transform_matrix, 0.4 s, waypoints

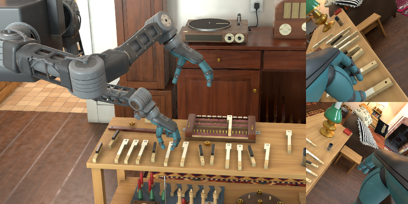R 587 -60 406, 0 0 -100, 100 0 0, 96, tips 15 -12 123, 21 106 124, 4 106 125, -13 107 122. L 469 114 57, 1 0 -100, -100 -2 -1, 20, tips 15 -29 125, 24 -64 125, 6 -65 126, -10 -40 66. Base. Camera 768 -1673 1019, -18 90 -39, 98 18 -4
right matrix: 0.000 1.000 0.000 0.587 1.000 0.000 0.000 -0.060 0.000 0.000 -1.000 0.406; gripper: 0.096; thumb: 0.015 -0.012 0.123; index: 0.021 0.106 0.124; middle: 0.004 0.106 0.125; ring: -0.013 0.107 0.122
left matrix: 0.024 -1.000 0.009 0.469 -1.000 -0.024 -0.002 0.114 0.002 -0.009 -1.000 0.057; gripper: 0.020; thumb: 0.015 -0.029 0.125; index: 0.024 -0.064 0.125; middle: 0.006 -0.065 0.126; ring: -0.010 -0.040 0.066
base: 0.000 0.000 0.000

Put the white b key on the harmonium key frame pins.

left matrix: 0.023 -1.000 0.009 0.465 -1.000 -0.023 -0.004 0.114 0.004 -0.009 -1.000 0.031
